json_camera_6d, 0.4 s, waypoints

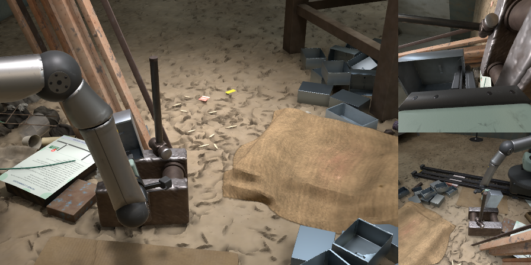R -189 67 1356, -16 -51 85, 21 82 53, 4. Base. Camera 951, -2 -86 -51
{"arm": {"position": [-0.189, 0.067, 1.356], "rotation": [0.965, -0.261, 0.029, 0.206, 0.822, 0.531], "gripper": 0.004}, "base": [0.000, 0.000, 0.000]}

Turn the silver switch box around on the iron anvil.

{"arm": {"position": [-0.187, 0.067, 1.354], "rotation": [0.993, 0.017, 0.118, -0.075, 0.860, 0.505], "gripper": 0.000}, "base": [0.000, 0.001, 0.000]}
